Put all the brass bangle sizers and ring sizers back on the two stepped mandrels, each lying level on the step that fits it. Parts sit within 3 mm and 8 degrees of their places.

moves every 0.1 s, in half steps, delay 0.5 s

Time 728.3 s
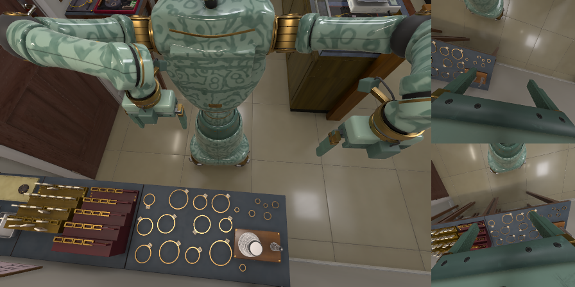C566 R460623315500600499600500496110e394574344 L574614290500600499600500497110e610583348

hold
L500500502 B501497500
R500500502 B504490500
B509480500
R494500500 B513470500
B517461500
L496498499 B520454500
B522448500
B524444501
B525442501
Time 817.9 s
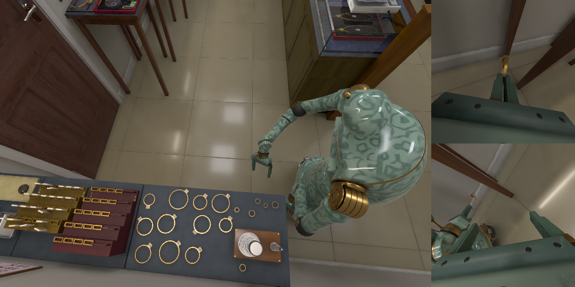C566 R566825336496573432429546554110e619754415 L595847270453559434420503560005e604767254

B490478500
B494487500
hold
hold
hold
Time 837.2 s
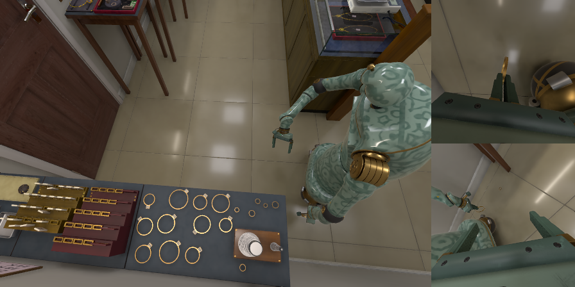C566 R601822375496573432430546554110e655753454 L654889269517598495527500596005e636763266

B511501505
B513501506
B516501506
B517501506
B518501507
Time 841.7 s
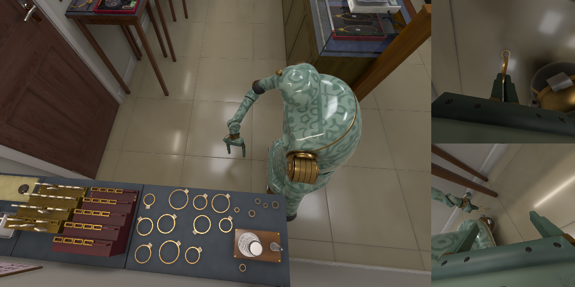C566 R524822366510573433420546538110e560753454 L597890273517598497507502600005e580763268

L499510504495502503500
hold
L492502502499502502500
L486500503
L479500505499504502500
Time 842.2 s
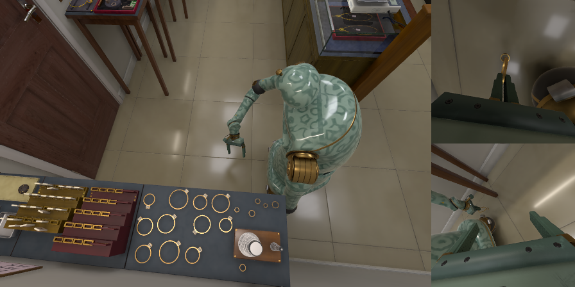C566 R524822366510573433420546538110e560753454 L596894275513599490508509599005e583767277

L471500507499506502500
L468500510501506504500
L467500508501506506500
L465500509501504506500
L463500509500504506500
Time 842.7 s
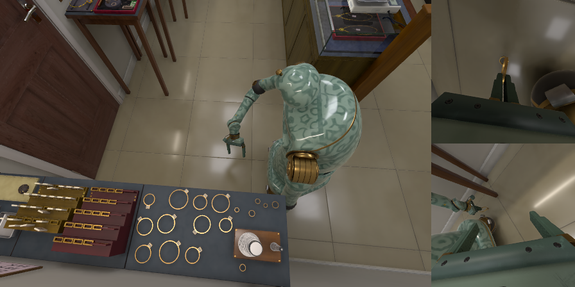C566 R524822366510573433420546538110e560753454 L594895276511599487510512599005e584768282

L465500509500502506500
L466500511500500508500
L467502508501498510500
L467502508501496510500
L467500508501492510500
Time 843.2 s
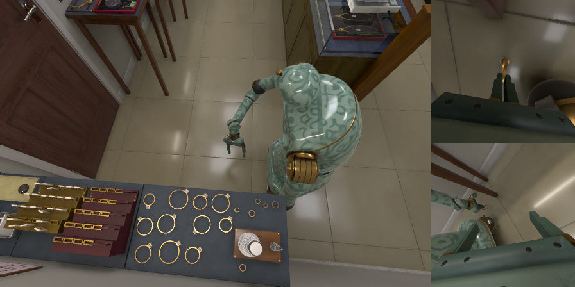C566 R524822366510573433420546538110e560753454 L585895279506599487514512598005e580768281

L467500508501490510500
L468502506501490510500
L470502505499490511500
L472500505498488509500
L474500504500486508500
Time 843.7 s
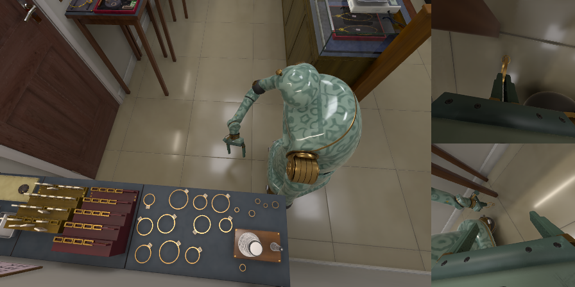C566 R524822366510573433420546538110e560753454 L576895281499599487512513598005e579769282

L474502503500486508500
L476502504500486506500
L481500505500488506500
L482500502499490504500
L486500502499492504500
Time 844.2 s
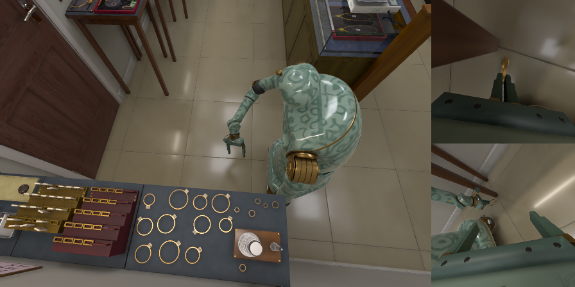C566 R524822366510573433420546538110e560753454 L568896282491599486500514599005e578769285

L490498502
L498496500
L502494500
L503490503502500500500
L504488509504500499500
